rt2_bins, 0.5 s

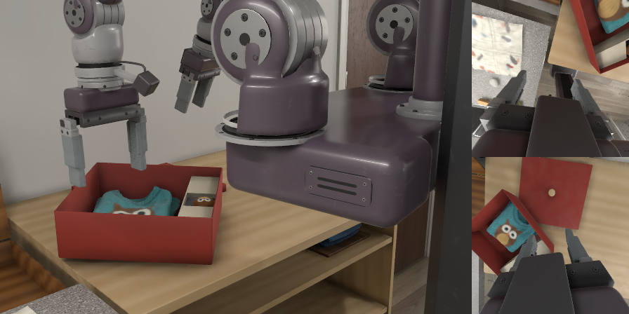R 537 -156 246, 38 6 -92, 19 -98 1, 59. L 328 227 228, -1 0 -100, -8 -100 0, 93. Base. Camera -289 669 456, 62 -73 -28, -77 -64 -2

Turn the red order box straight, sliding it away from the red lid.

0 127 128 127 128 128 128 94 128 128 117 128 128 128 3 128 128 128
